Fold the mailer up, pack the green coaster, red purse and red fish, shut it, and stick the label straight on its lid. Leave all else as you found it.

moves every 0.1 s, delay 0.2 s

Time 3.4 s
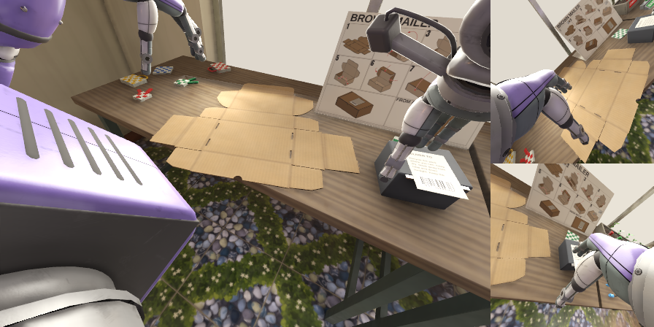C545 R561550304500600500574500568096t515488623i521606624m504606625r487607622e592510229 L467532352500600500426500433096t515512623i521394624m504394625r487393622e403535309 E547545

hold
R500498500 L500498500
R500493500e499494499 L500494500e502498502
R500487500e498488499 L499487500e503493503
R499481500e497482498 L499481500e503487503
R499477499e497479497 L500477499e503483503
R500474499e497476497 L500474499500500500500e504480504
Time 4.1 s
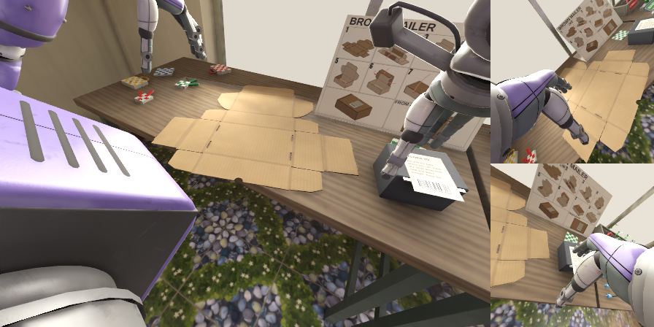C545 R562549305500600500574500568096t515488623i521606624m504606625r487607622e592510229 L468532353500600500426500433096t515512623i521394624m504394625r487393622e405536311 E547545

R501472500e496474497 L500472500e503477504
R500477500e497478498 L500477500e501479502
R500478500e497479498 L500478500e501480501
R500478501501500499500e497479498 L500478500e501480501
R500480500e497479498 L500480500e500481501
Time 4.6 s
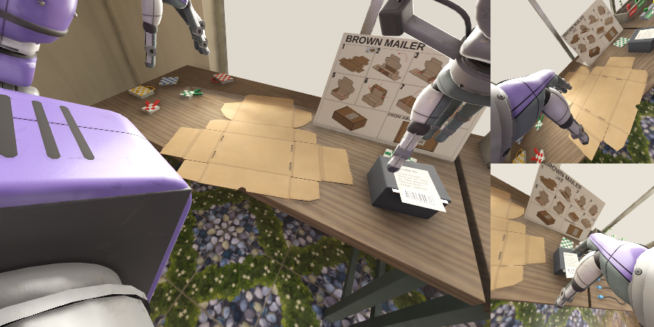C545 R564547306500600500574500568096t515488623i521606624m504606625r487607622e592509230 L470530355500600500426500433096t515512623i521394624m504394625r487393622e409537315 E547545

R500481500500500500500e498481498 L500481500e500483500
R500480500e498480498 L500480500e500481500
R500477500e497477498 L501477500e500479500
R500477500e497476497 L500477500e500478500
R500476500e496475497 L500476500501500499500e500478500
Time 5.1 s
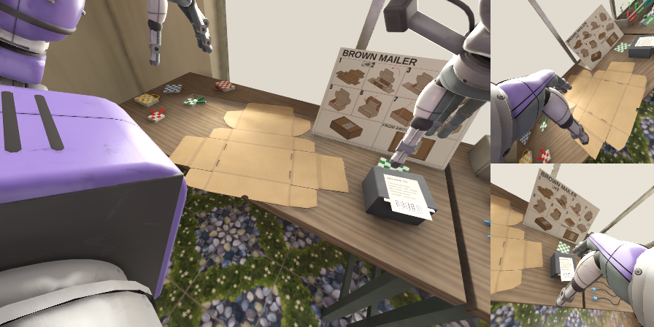C545 R566547308500600500574499568096t515488623i521606624m504606625r487607622e592509230 L472530356500600500426500433096t515512623i521394624m504394625r487393622e411537317 E547545

R500482500e497480498 L500481500e499482499
R500481500e497480498 L500481500500500500500e500480500
R500479500e496477497 L500479500e500477500
R500483500e497480497 L500482500e500480500
R500488500e497484498 L500488500e500485499
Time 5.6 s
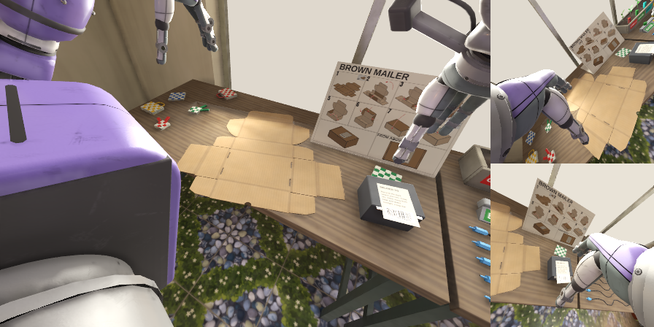C545 R568547310501600501574499567096t515488623i521606624m504606625r487607622e593508231 L474529359501600500426501433096t515512623i521394624m504394625r487393622e413537319 E547545

Re498489498 L501493501500500500500e499490498
R501500501 L501499501499500501500e501496500
R501502500500500501500 Le501500501
R500500500 L500500500
R499498500500500500500
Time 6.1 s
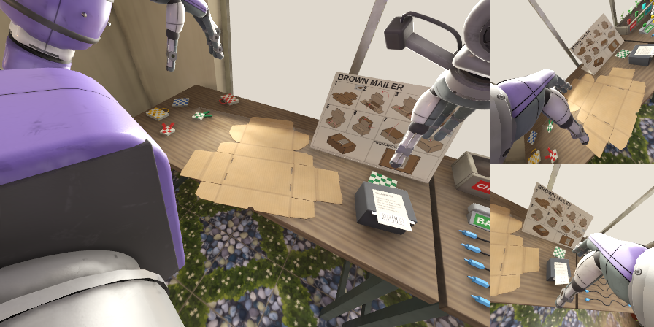C545 R570552312500600500574500568096t515488623i521606624m504606625r487607622e594511232 L476533360499600499426499433096t515512623i521394624m504394625r487393622e415539320 E547545

hold
R500499500 B501500502
B504502510
B508505523
B513508536
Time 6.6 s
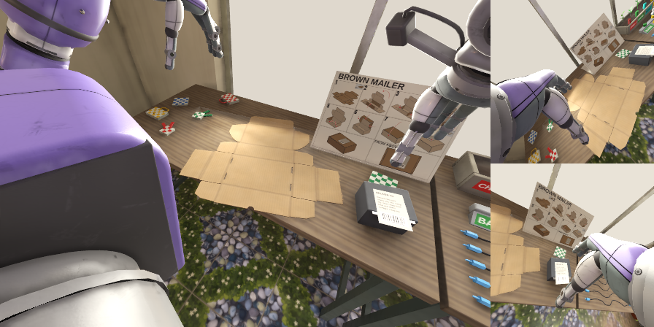C545 R570551312500600500574500568096t515488623i521606624m504606625r487607622e594510232 L476533360499600499426499433096t515512623i521394624m504394625r487393622e415539321 E547545

B518511549
B522514559
B524516567
B526517573
B527518576
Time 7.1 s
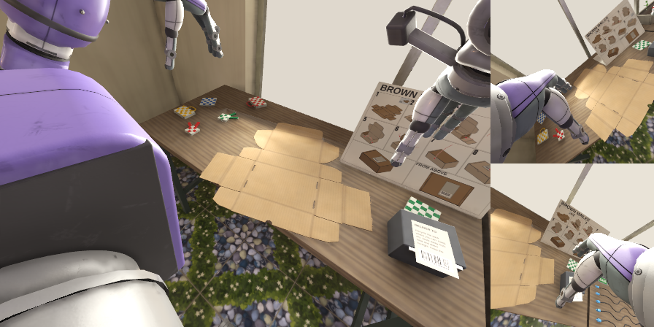C545 R570551312500600500574500568096t515488623i521606624m504606625r487607622e594510232 L476533360500600499426499433096t515512623i521394624m504394625r487393622e414539320 E547545

B527518575
B526517573
B524516569
B522514561
B519512553
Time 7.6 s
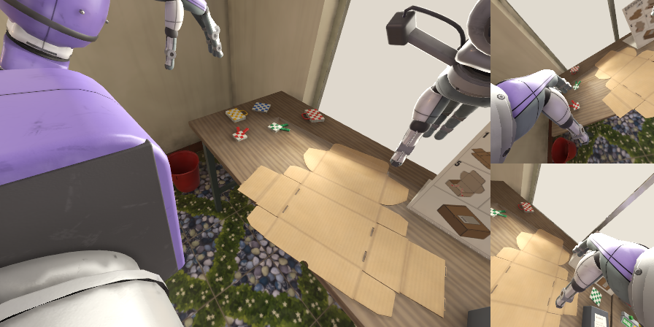C545 R570551312500600500574500568096t515488623i521606624m504606625r487607622e593510232 L476533360500600499426499433096t515512623i521394624m504394625r487393622e415539320 E547545

B515510542
B510507529
B506503516
hold
hold
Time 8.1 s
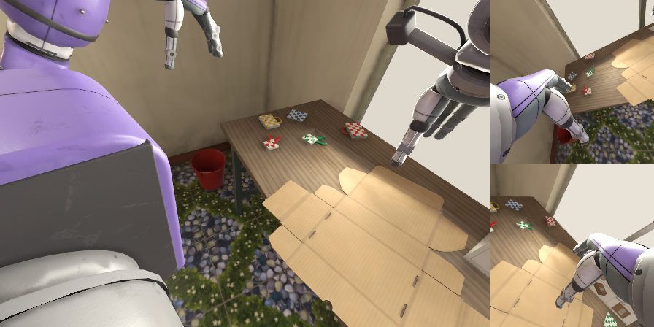C545 R570551312500600500574500568096t515488623i521606624m504606625r487607622e594510231 L476533360500600499426499433096t515512623i521394624m504394625r487393622e415539320 E547545

hold
hold
hold
hold
hold
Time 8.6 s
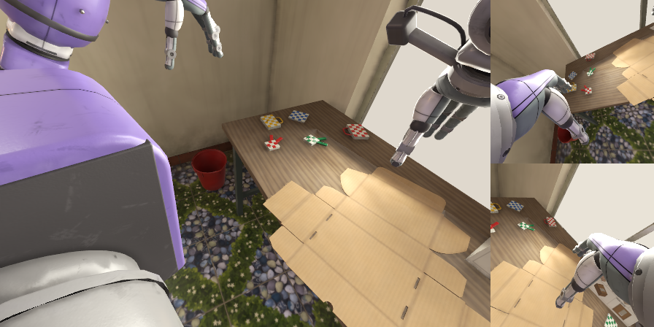C545 R570550312500600500574500568096t515488623i521606624m504606625r487607622e594510232 L476533360500600499426499433096t515512623i521394624m504394625r487393622e415539320 E547545

E498500
E482500
E454500
E419500
E390500
E373500
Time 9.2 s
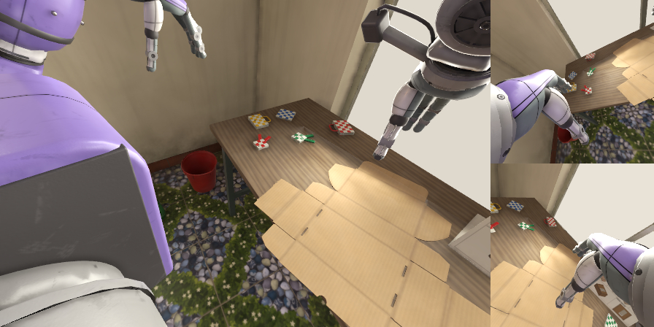C545 R557550321500600500563500578096t515488623i521606624m504606625r487607622e592510246 L456533355500600499437499422096t515512623i521394624m504394625r487393622e402539306 E539545

E373500
E390500
E420500
hold
hold
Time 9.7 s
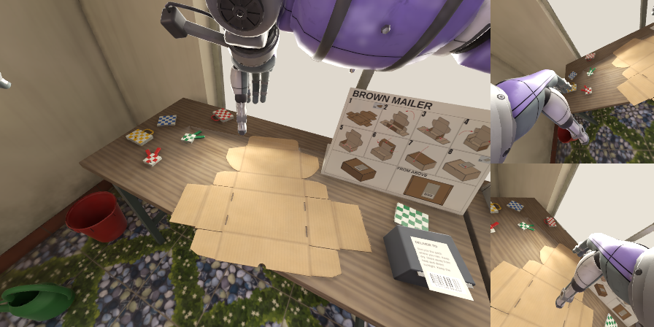C545 R493550336500600500506500600096t515488623i521606624m504606625r487607622e566510295 L392533305500600499494499400096t515512623i521394624m504394625r487393622e376539234 E503545

hold
hold
hold
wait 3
Li498500500m500512501r500507501
Li496500500m500543488r500533498
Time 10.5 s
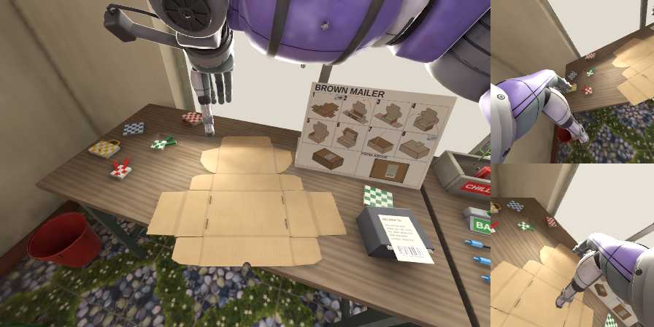C545 R486550335500600500499500600096t515488623i521606624m504606625r487607622e561510299 L387533298500600499500499400096t515512623i521394624m504394625r487393622e376539225 E499545

Li495500500m501558464r502561474
Lm502542455r502554453
Li498500500m502518467r504528451
Lm501504486r501507474
Lm500502493
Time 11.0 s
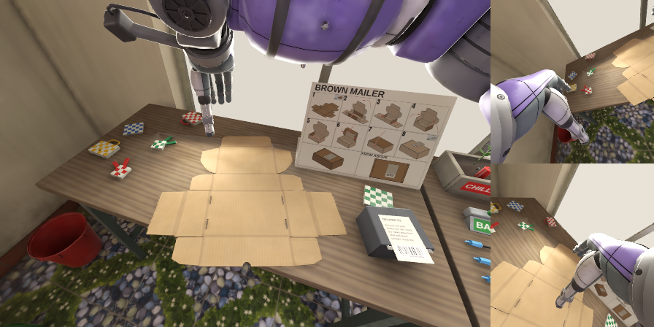C545 R486550335500600500499500600096t515488623i521606624m504606625r487607622e561510299 L387533298500600499501499400072t515512623i516396624m506455582r490459578e376539225 E499545

Lm500501495r500500495
Rm500499500 Lr500499496
Ri498500500m500488501r500494501
Ri496500500m500457488r500467498
Ri495500500m501442464r502439474
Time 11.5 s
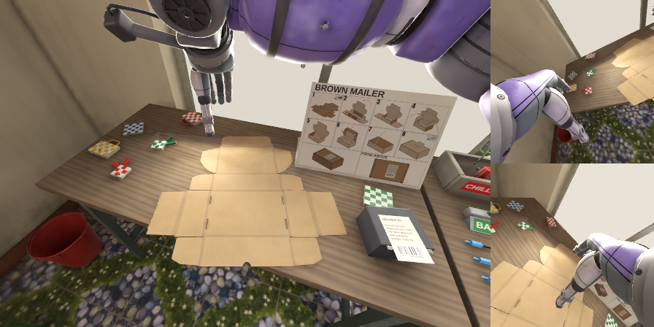C545 R486550335500600500499500600096t515488623i521606624m504603626r487605622e561510299 L387533298500600499500499400072t515512623i515394624m506457574r490460566e376539225 E499545

Rm502458455r502446453
Ri498500500m502482467r505472451
Rm501496486r501493474
Rm500498493
Rm500499495r500500495
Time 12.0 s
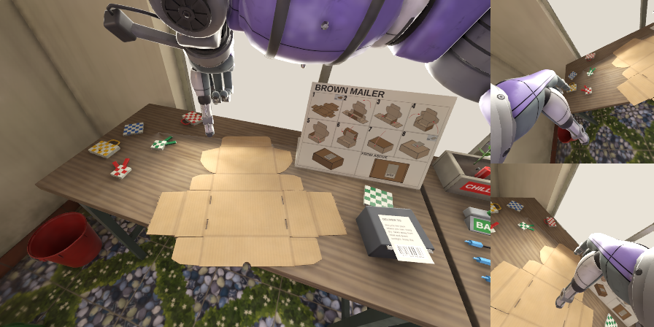C545 R486550335500600500499500600072t515488623i515605624m506544579r490540571e561510299 L387533298500600499500499400072t515512623i515394624m506457574r490460566e376539225 E499545

Rm500500497 L500501500
L499503501500501499500
L497508503499502498500
L495515505499504497500
L494522507499506496500e502516502
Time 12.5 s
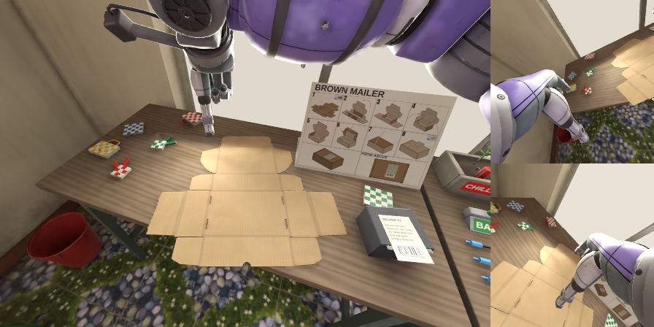C545 R486550335500600500499500600072t515488623i515606624m506544575r490540566e561510299 L386534298502600499499499400072t515512623i515394624m506457574r490460566e376540225 E499545

L494529510499508494500e504523507
L496535514499511493500e505525508
L500542519499513493500e507528511
L505549522500515492500e509530514
L513551527502517492500e512532518
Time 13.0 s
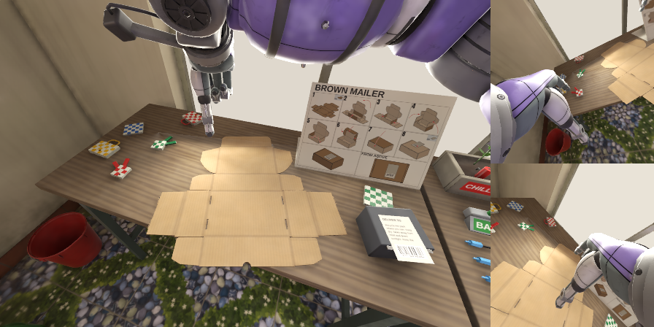C545 R486550335500600500499500600072t515488623i515606624m506544575r490540566e561510299 L385551304512599495482497402072t515512623i515394624m506457574r490460566e378551229 E499545

L521555531502519492500e515533523
L531555535503521492500e518532528
L540554537505522493500e521529531
L549551538506523495500e524526533
L557547539507524496500e526522536
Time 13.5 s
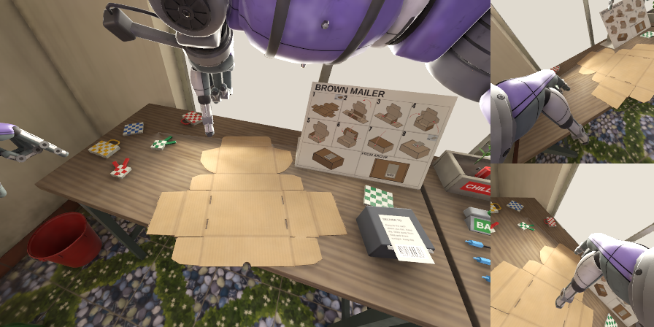C545 R486550335500600500499500600072t515488623i515606624m506544575r490540566e561510299 L398579321524597493449507414072t515512623i515394624m506457574r490460566e386567241 E499545

L562541537508525497500e527517537
L565534534509524498500e527512536
L563527529510522500500e526507533
L563524526510522501500e527504532
L555518521509520502500e524500529
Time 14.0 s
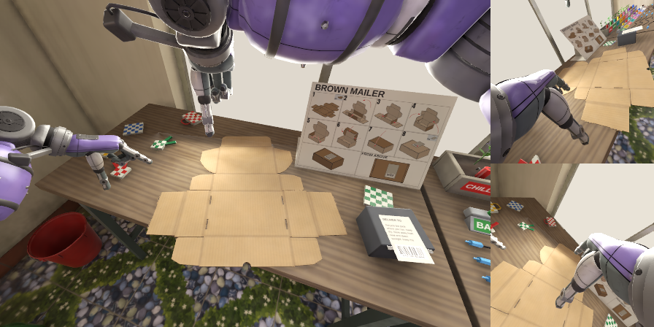C545 R486550335500600500499500600072t515488623i515606624m506544575r490540566e561510299 L431600340526596495417520447072t515512623i515394624m506457574r490460566e401575261 E499545

L550514517509518502500e522499525
L541510513508514502500e518497520
L532507509506511502500e515497515
L523505506505508502500e511497511
L514503504503505501500e507498507
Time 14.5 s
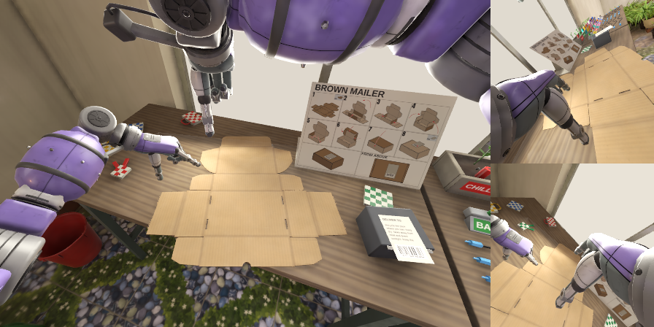C545 R486550335500600500499500600072t515488623i515606624m506544575r490540566e561510299 L456607349522598502405521478072t515512623i515394624m506457574r490460566e412574274 E499545

L506501502
L502500500500501500500
hold
hold
hold
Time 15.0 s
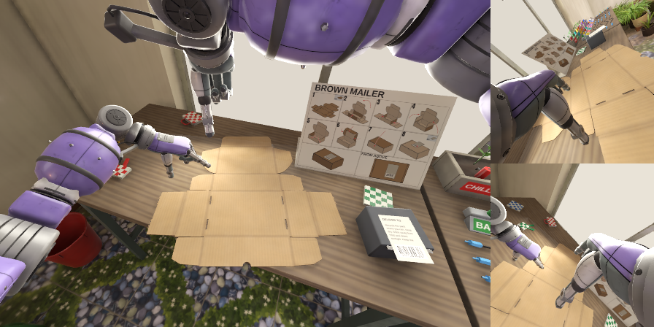C545 R486551335500600500499500600072t515488623i515606624m506544575r490540566e561510299 L460608350521598503404521484072t515512623i515394624m506457574r490460566e414574276 E499545

hold
R498502498498500502500
R496504495496500504500
R494506492493501506500e504501500
R492507489491501509500e504502500
R489507486488502512500e505503500
R487507483485503514500e506504500
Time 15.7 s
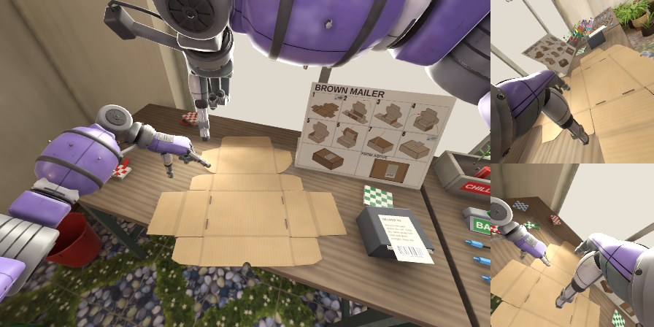C545 R483553331491599491500509600072t515488623i515606624m506544575r490540566e563511299 L460607349521598503404521483072t515512623i515394624m506457574r490460566e414574276 E499545

R485505480482504516500e507505500
R483504477479505518500e509507500 L500502500
R480498475476507521500e509508500
R479492474473509523500e510510500
R478486474470511524500e512509499
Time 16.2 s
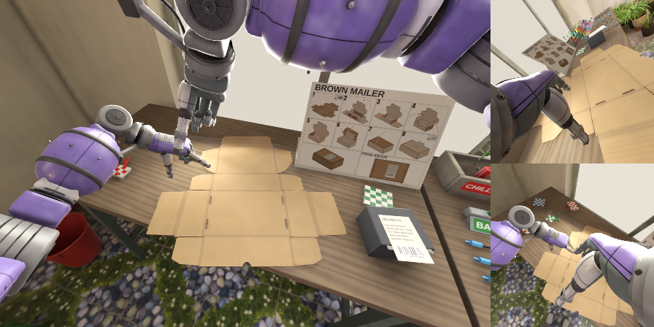C545 R473554319460583461500543590072t515488623i515606624m506544575r490540566e567514299 L459608350521598503404521483072t515512623i515394624m506457574r490460566e414574276 E499545

R479479476467513525500e512510499
R480470481464515526500e514510498
R483463488461517526500e514513498
R486456497457519526500e513513498
R491453507454521526500e515513497 L500500500
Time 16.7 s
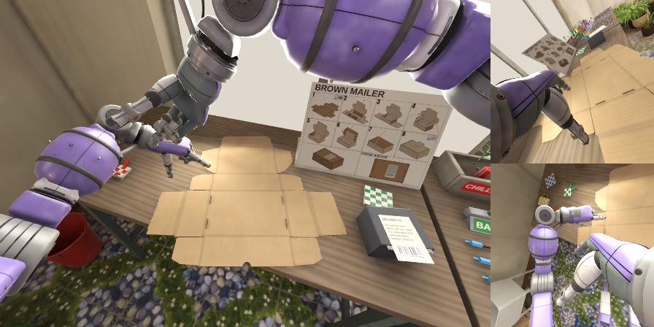C545 R461539307421523443488585551072t515488623i515606624m506544575r490540566e573520299 L459608350521598503404521483072t515512623i515394624m506457574r490460566e414574276 E499545

R498452519452522525500e516514496
R505452531449523524500e514514496
R513458542447523524500e515514495
R520467551446523523500e516514494
R529477560443523522500e515514494
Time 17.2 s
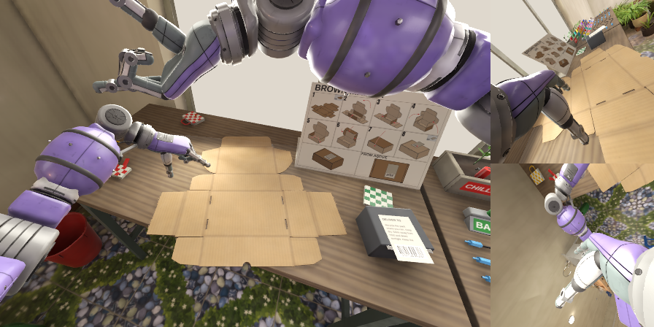C545 R460512321413451495452585479072t515488623i515606624m506544575r490540566e581526296 L459608350521598503404521483072t515512623i515394624m506457574r490460566e414574276 E499545

R535490563443522522500e514514494
R541505565441522522500e516514492
R544520560441521520500
R547533555441521520500
R547543547445521519500
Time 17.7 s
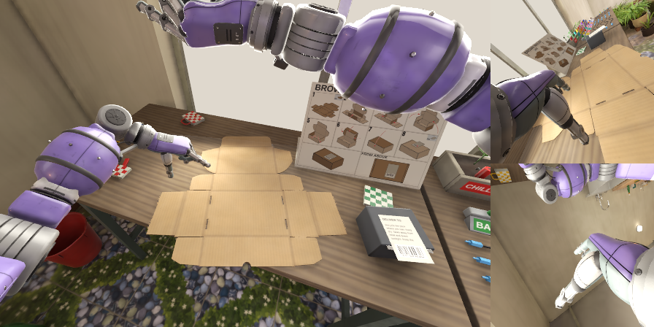C545 R481510357449466579414513450072t515488623i515606624m506544575r490540566e589532293 L459608350521598503404521483072t515512623i515394624m506457574r490460566e414573276 E499545

R550553543447522517500e511516492
R554560538453523512500e509520493
R559570533457524505500e506525493
R560577525461521499500e503528493
R558579512464515495500e502529492
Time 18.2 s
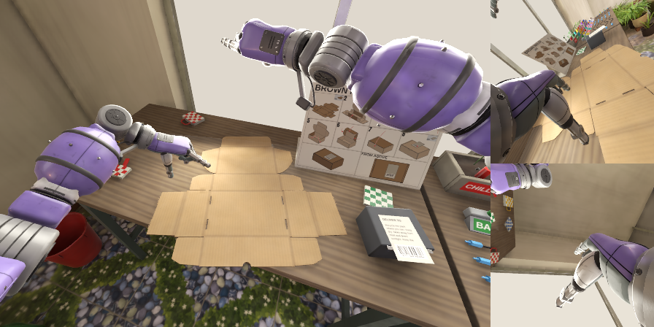C545 R511543380489542590407464505072t515488623i515606624m506544575r490540566e594541288 L459608350521598503404521483072t515512623i515394624m506457574r490460566e414574276 E499545

R554583498464509494500e501531491
R545576484466502495500e501528490
R536567474469497498500e501525490
R528558468472494501500e501523489
R522547465475492504500e501520490
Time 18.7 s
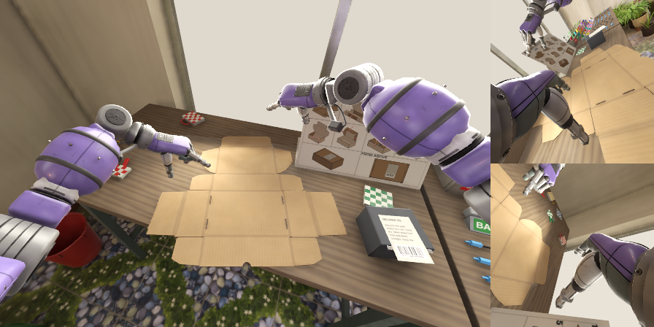C545 R537585375503588548407485533072t515488623i515606624m506544575r490540566e595557283 L459608350521598503404521483072t515512623i515394624m506457574r490460566e414574276 E499545

R516536466479491506500e501517490
R513529468483491507500e501515491
R510521472486491507500e500512492
R507516476489492507500e500510494
R505511481492494506500e500508495
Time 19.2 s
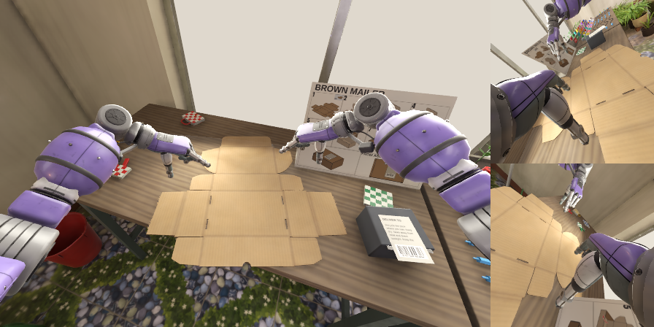C545 R546604356488598513404485523072t515488623i515606624m506544575r490540566e596566278 L459607350521598503404521483072t515512623i515394624m506457574r490460566e414573276 E499545

R504507487495496504500
R502503492497497503500
R501502496
hold
hold
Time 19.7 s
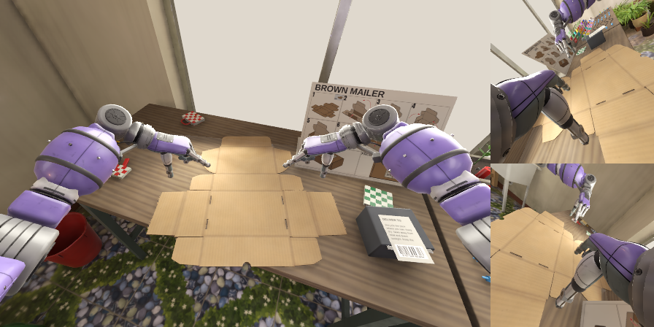C545 R547607349479598504404479517072t515488623i515606624m506544575r490540566e596568276 L459607350521598503404521483072t515512623i515394624m506457574r490460566e414573276 E499545

R500503501t500501500i500499500 L500503501t500499500i500501500
R499506502t500506502i500494502 L500506502t500494502i500506502
R499509503t500511501i500489501 L501509503t500489501i500511501
R499511504t500514500i500485498 L501511503t500486500i500515498
R499512504t500511498i500488496 L501512503t500489498i500512496
R500512503t500509493i500491491 L500512503t500491493i500509491
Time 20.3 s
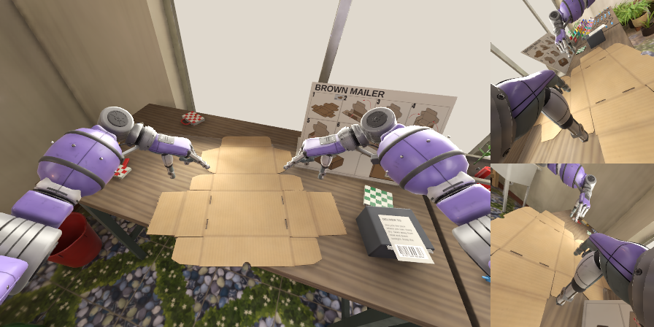C545 R547610350480598504404479517058t515496625i515596626m506544575r490540566e595569277 L460610351521598503404521483058t515504625i515404626m506457574r490460566e416574277 E499545

R499512503t500505493i500495492 L501512504t500495493i500505492
R499512504t500503494i500496492 L501512504t500497494i500504492
R499511504t500504493 L500511504t500496493
R499511504t500506498i500496500m500500499 L500511503t500494498i500504500m500500499r500500499
R499512504t499502496i499500499 L501512503t499498496i499500499m500499500r501500500
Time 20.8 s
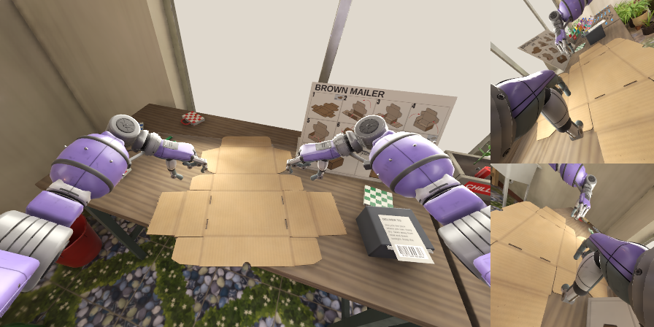C545 R546617352480598504404479517039t516509617i516582614m506544575r490540566e591571278 L460617352521598503404521483039t516491617i516418614m506457574r490460566e419575278 E499545

R500512504 L501512504r501500500
R500511504i500502499 L501512504501499501500i500498499m500500501r500500501
R499511503m500500501 L501511504r499500500
R499511503 L501511503500500500500
R499510503 L500509503
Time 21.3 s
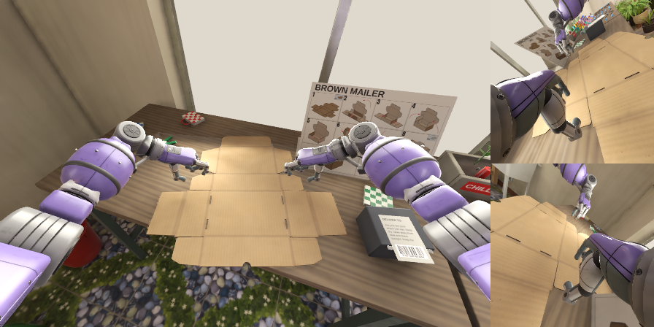C545 R546623354479598504404479517036t515512612i515582612m506544574r490540566e587572280 L460623354520598504404520483036t515488612i515418612m506456574r490460566e422576280 E499545

R500507502 L500507502
R500505501 L500505502
hold
hold
hold
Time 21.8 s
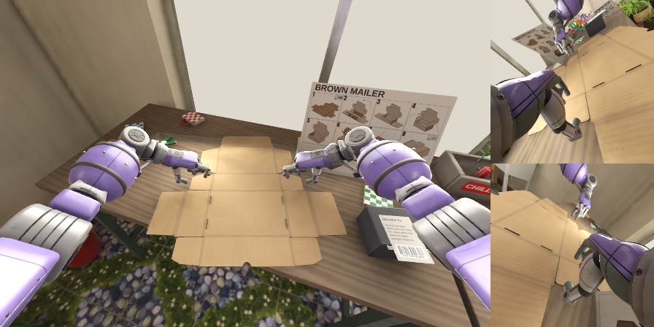C545 R546627355480598504404479517036t515512611i515582613m506544575r490540566e585573281 L461627356521598504404521483036t515488611i515418613m506456575r490460566e424575281 E499545

R500501501 L500501500
R499503501 L500503500
R498505502 L500505501
R498505502 L500505502
R498505502 L500505502
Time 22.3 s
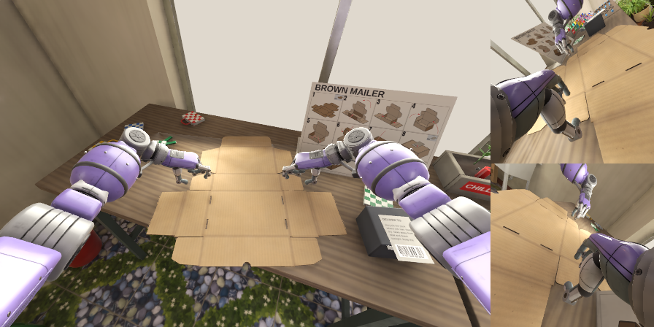C545 R545628356480598504404479517036t515512611i515582613m506544575r490540566e583573282 L460628356520598504404521483036t515488611i515418613m506456575r490460566e425575282 E499545

R498505502 L500505501
R499505502 L500505501
R499504501 L500505501
R500504500 L500504501
R500505500 L500504500
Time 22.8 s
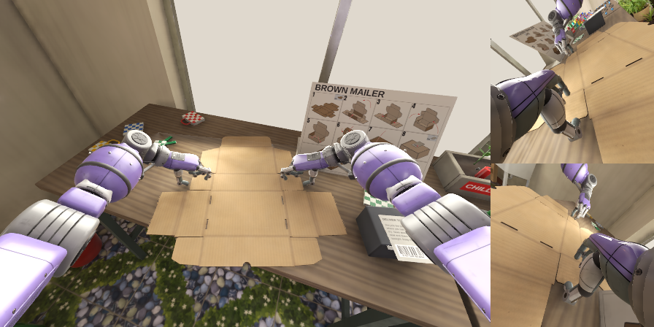C545 R545631357480598504404479517036t515512611i515582613m506544575r490540566e581573283 L461631356520598504404521483036t515488611i515418613m506456575r490460566e427575283 E499545

R500505500 L500504500
R500500500 L500500500
Rt500500501 Lt501500501
L500499500
hold
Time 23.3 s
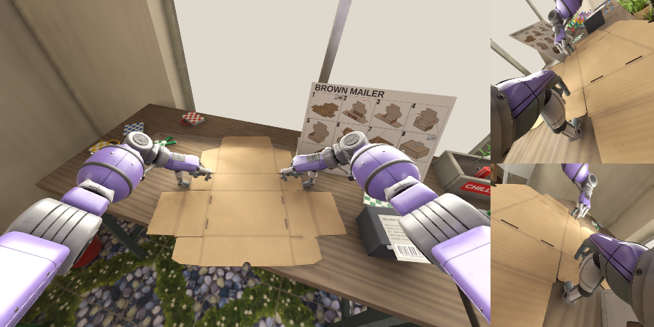C545 R545632357480598504404480517036t515512611i515582613m506544575r490540566e581573284 L461632357520598504404521483036t515488611i515418613m506456575r490460566e427575283 E499545

hold
hold
R496502500 L503502500
R493503499 L506503500
R492503499 L507503500
R494503500 L506502500
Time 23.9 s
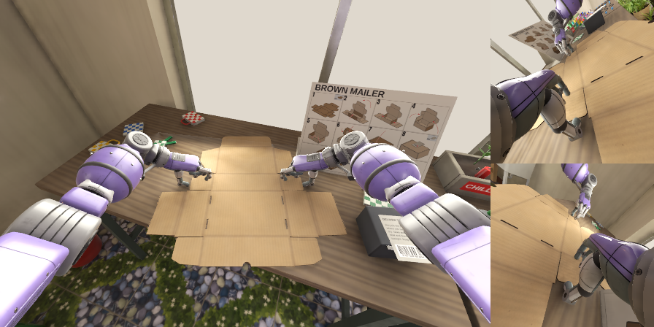C545 R544632357480598504404479517036t515512611i515582613m506544575r490540566e580573284 L461632357520598504404521483036t515488612i515418613m506456575r490460566e428575283 E499545

R494501500t502501501 L506501500500500499500t500499500
R495499500 L505499500
R495496500 L505495500t501497499
R495492499t503504499 L505491500t501496499
R495488499 L505487500
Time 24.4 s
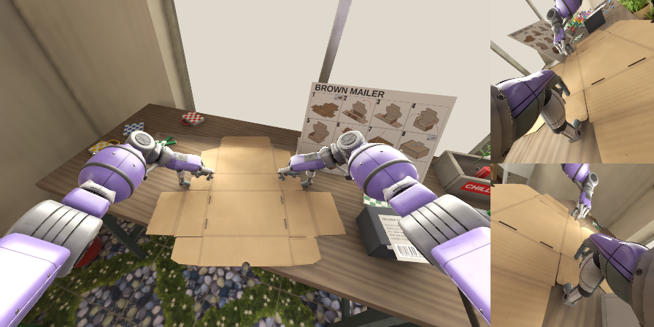C545 R543631357481598504403480517039t514509613i515582613m506544575r490540566e581573283 L462631356520598504404520483038t514491612i515418613m506456575r490460566e427575283 E499545

R494485500t502506498 L507485500t501495498
R491484500t502507498 L509484500t501494498
R488484500 L512484500
R485484500t501507497 L515484500t501493498
R482485500t501508497 L518485500
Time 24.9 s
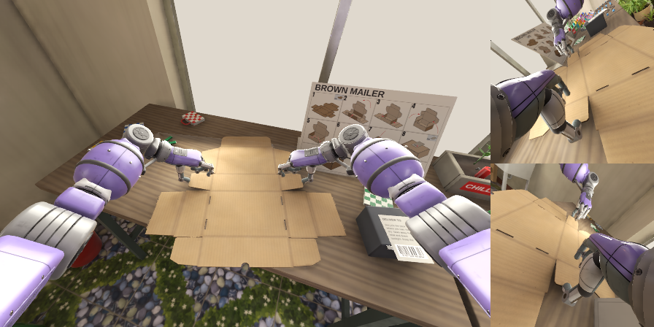C545 R541624356481598504403480517039t516509613i515582613m506544575r490540566e584572283 L464624357520598504404520483038t515491612i515418613m506456575r490460566e425575282 E499545

R479487500500500503500 L521487500500500498500
R477491500500500504500t500504499i500497496 L522491500500500497500t501497499i500503496
R476495500500500505500t499504500i500496499m500500499 L523494500500500495500t501496500i500504499m500500499
R476498500500500506500t500505500i501494499m500500497r500501498 L524498500501500494500t501495500i501506499m500500497r500500497
R476503500500500507500t500505500i501495499r500500497 L524502500501500493500t501494499i501505499
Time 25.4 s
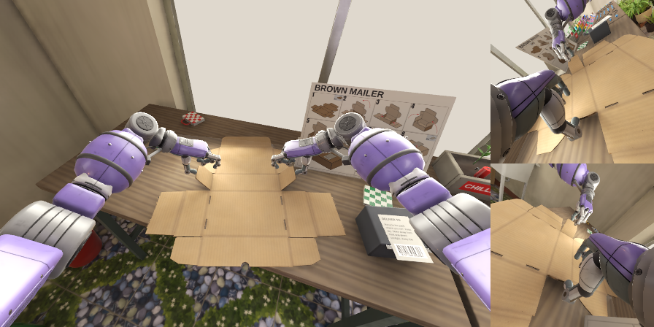C545 R533615357478598504404478517032t516515609i515580610m506544575r490540566e583572284 L472615357521598505404522483032t515486610i515420610m506456575r490460566e426575283 E499545

R476506500501500508500t500505499i501495497m500500497r500500497 L524505500501500492500t501495499i501505497m500500497r500500497
R477510500501500508500i501496498m500500497r500500497 L523510500501500492500t500498500i500504498m500500497r500500497
R478514499501500508500t500506497i501492496m500500497r500500497 L523513500501500492500t501494497i501508496m500500497
R481518500502500509500t501505498m500500497 L520518500501500491500t501494497i502508496m500500497r500499497
R485520499502500509500t501502499i500498499r500501498 L515521500502500491500t501494498i501507497m500500497
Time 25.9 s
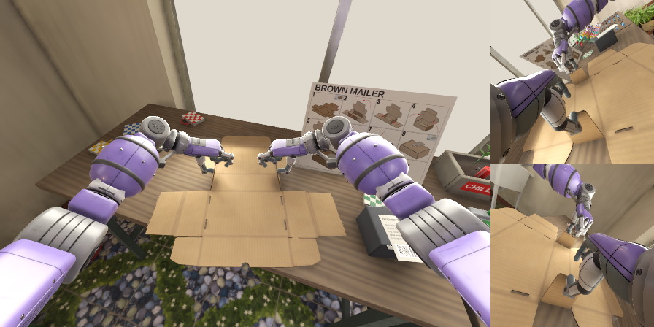C545 R521616356467594505407467517021t516522607i517572608m506544570r490540562e578577282 L484616356533594507407533483019t516476607i517428608m506456570r490460562e431580281 E499545

R489522499502500508500t501501500i500499501r500501500 L511522499502500491500t501494499i501505499m500500497r500499498
R494522500501500507500t500502500i500499500 L506522499501500493500t500497500i500503500m500500497r500499498
R497519500t500503500i500497500 L503519500501500496500t500505502i499496503m500500506r500501506
R498515500t500498501i500501501m500500506r500499505 L502515500t500508503m500500506r500501506
R499508500r500499505 L500508500t500508503m500500506r500501506
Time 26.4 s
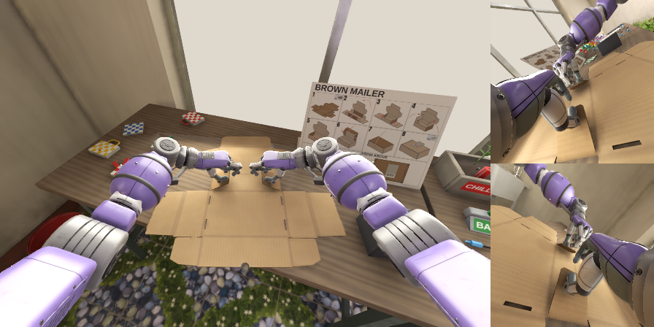C545 R514627356454588508413453516012t517529605i518566606m506544568r490541560e570581282 L491627356546588509413547484006t517467604i518437605m506456566r490458558e438583281 E499545

R500503500500500500500t500495502m500500505r500499504 Lt500506502m500500504
Rm500500502r500500502 L500504500
Rt500495502
L499504500t499505501
Rt500495501
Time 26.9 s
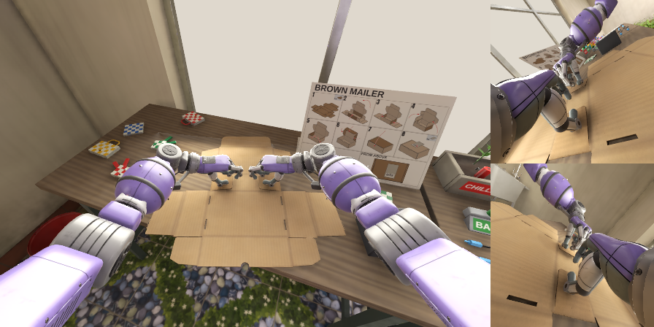C545 R513629356454588508413453516013t517528606i517568607m506543574r490540566e569581283 L492629356546588509413547485014t517473607i517432608m506457574r490460565e439582282 E499545

R501503499t499491501i499503500 L499502499t499509501i500496500
R501494496t499485501i499509500e512502494 L499493496t498516501i499491500
R502482491500500500500t498479504i498513505e522503489 L499482491499500500500t496520504i498487505
R504467484500500498500t497481503 L497467484499500502500t496517503e474505485
R509461479499500495500t498487503 L491461479499500505500t498511502
